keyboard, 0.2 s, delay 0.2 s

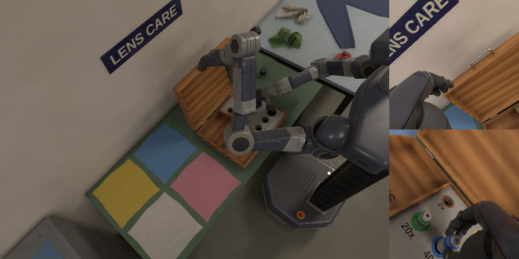R 178 1149 743, -2 100 2, -93 -3 37, 17, tips 15 30 124, 24 62 125, 6 62 125, -10 43 56, -22 42 51. L 11 738 640, 0 100 0, 75 0 -66, 96, tips 15 12 123, 21 -106 124, 4 -106 125, -13 -107 122, -28 -104 102. Base. Camera 1224, -9 87 48, 99 11 0

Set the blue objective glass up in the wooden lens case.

R> f4 x15
